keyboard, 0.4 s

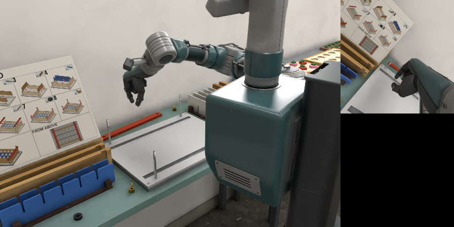R -125 437 1012, -5 100 6, -70 -8 71, 5, tips 15 32 123, 16 60 124, 6 43 73, -10 40 65, -21 39 59. Base. Camera 660, -1 43 90, 100 3 0

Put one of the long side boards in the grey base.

> a72 f33 s46 i1 e2 j1 z5 thumb -1 -14 5 index -2 16 5 middle 0 0 2 ring 0 0 2 little 0 0 2
